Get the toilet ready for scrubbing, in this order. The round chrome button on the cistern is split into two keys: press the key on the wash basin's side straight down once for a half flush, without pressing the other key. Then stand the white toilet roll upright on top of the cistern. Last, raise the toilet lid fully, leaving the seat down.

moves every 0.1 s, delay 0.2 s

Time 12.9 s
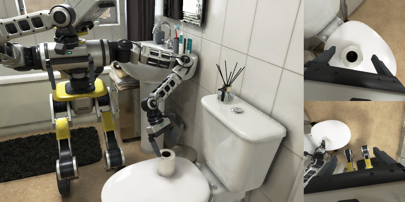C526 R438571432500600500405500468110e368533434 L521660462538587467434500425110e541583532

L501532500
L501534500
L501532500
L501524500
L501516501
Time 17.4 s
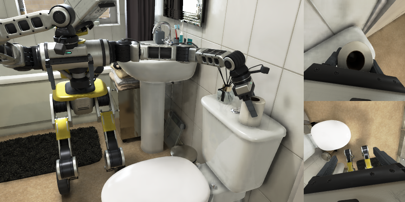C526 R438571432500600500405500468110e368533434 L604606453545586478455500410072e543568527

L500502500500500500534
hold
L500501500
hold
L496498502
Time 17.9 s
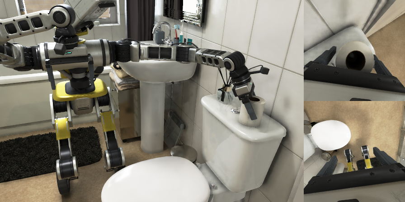C526 R438571432500600500405500468110e368533434 L604606453545586478455500410106e543568527

L488496506
L477494510
L465493513501501500500
L456494509503503499500
L451498500505505498500
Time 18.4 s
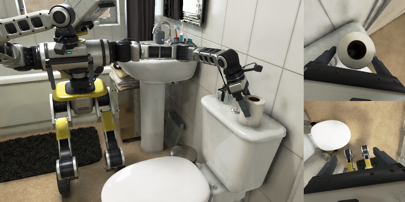C526 R438571432500600500405500468110e368533434 L595604456545586478455501411106e543567535

L448504491506507498500
L447509487508508497500
L448513487509509497489
L449519489508509497500e500501483
L451523492508509497500
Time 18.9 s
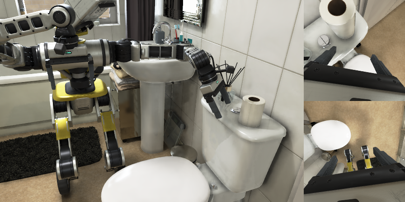C526 R438571432500600500405500468110e368533434 L568606453548586482444514418101e543568534

L452526494508509497500
L453529495508509497500
L454529496508509496500
L454529496508509496500
L454529496508509497500e491510467
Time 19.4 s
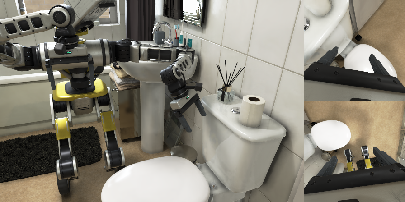C526 R438571432500600500405500468110e368533434 L542620450551585487433529431095e542572524

L453529496508509497500e489510465
L453528496508509496500
L454529496508509497500
L454529495508508497500
L454529495508508496500
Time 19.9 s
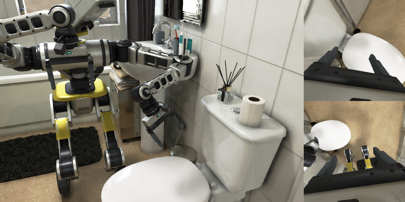C526 R438571432500600500405500468110e368533434 L518636447555583490426543448095e536579505

L454528496508509496500
L454528496508509497500e468512463
L453528496508509497500e464506462
L453528495508509497500e459503462
L454529495508509497500e456508467
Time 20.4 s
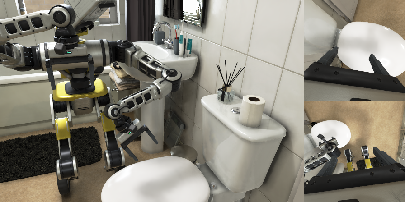C526 R438571432500600500405500468110e368533434 L493651445559580494423555468095e519587485

L455528495508509496500e453516474
L454528496508509497500e452521481
L454528496508509497500e450521486
L454530496507508497500e447521490
L458534496507508497500
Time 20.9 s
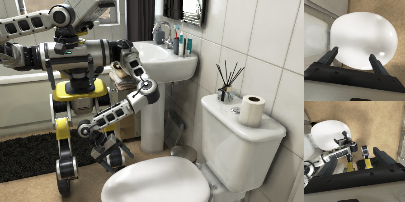C526 R438571432500600500405500468110e368533434 L468666442564577496423563489095e494595472

L465540496506507498500
L477544497504506498500
L489546498502504499500
L498540499501502500500
L503529499
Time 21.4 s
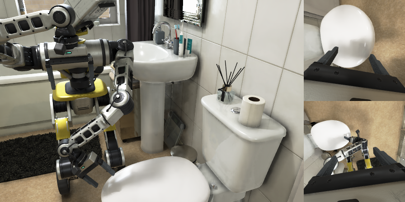C526 R438571432500600500405500468110e368533434 L453687441567574496426567504095e468608474

L503516499
L501507500
L500502500
hold
hold
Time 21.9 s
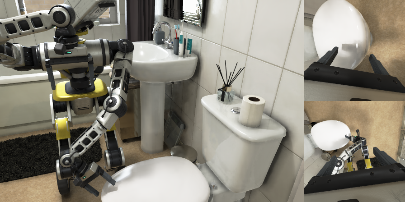C526 R438571432500600500405500468110e368533434 L453696441567574496426567505095e464613477

hold
L505500499
L510500499
L511500499
L509500500
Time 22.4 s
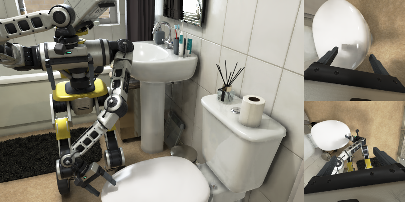C526 R438571432500600500405500468110e368533434 L455696440567574496426567504095e466612477

L507500500
L504500500
L502498499
L502496500500500501500
L502489500499500500500
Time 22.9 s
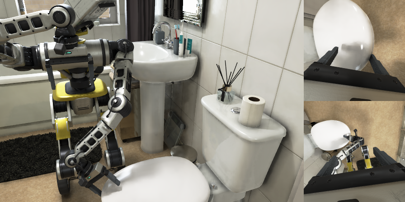C526 R438571432500600500405500468110e368533434 L458696440567574496426567505096e469612477

L502480500498500499500
L504468501497500499500
L506457502497499499500
L510449503496499499500e531474489
L513445504495499498500e531469489
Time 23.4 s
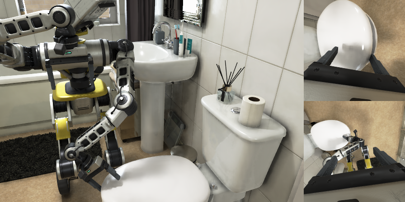C526 R438571432500600500405500468110e368533434 L459683441566575493425566502096e478606473

L516444505495498498500e529460488
L519444506495498498500e525450487
L523445507495498497500e522443489
L527447508496497497500e519438493
L531449509496497497500e519438499
